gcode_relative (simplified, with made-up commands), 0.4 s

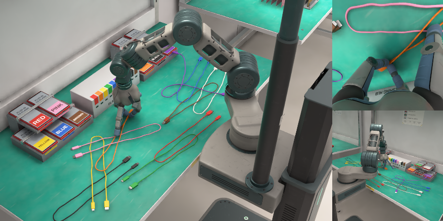R 553 60 20, 3 -13 -99, 96 26 0, 0, tips 0 -8 157, 120 0 142, 0 11 157, -108 0 150. Base. Camera -368 1107 1201, 44 -63 -64, -82 -58 0

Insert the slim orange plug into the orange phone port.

G91 G1 X-4.7 Y-57.2 Z37.5 A-0.3 B0.0 C15.8 S0.0
M100 (index) -4.9 0.0 2.9
M100 (ring) 5.4 0.0 2.4
